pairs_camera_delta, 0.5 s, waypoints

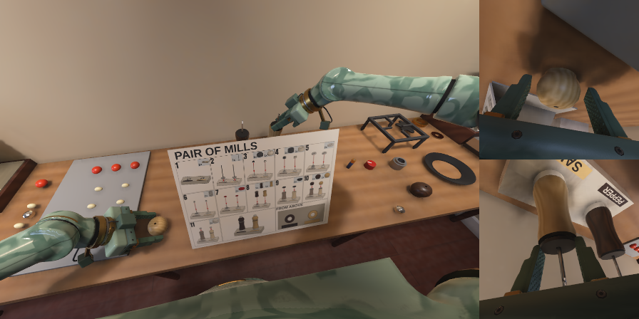R 135 -129 600, -54 30 78, -43 70 -57, 40. L -255 201 504, 52 25 82, -53 -66 53, 70. Base. Head -9 51. Camera 545, 0 -63 -77

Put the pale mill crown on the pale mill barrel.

R: position x=+0 y=+1 z=+0 grip=-10 | L: position x=+5 y=+0 z=+6 rotation rx=+0.1 ry=-0.1 rz=+0.0 | base forward=+0 left=+0 turn_left=+0.0 | head pan=+0.1 tilt=+0.0
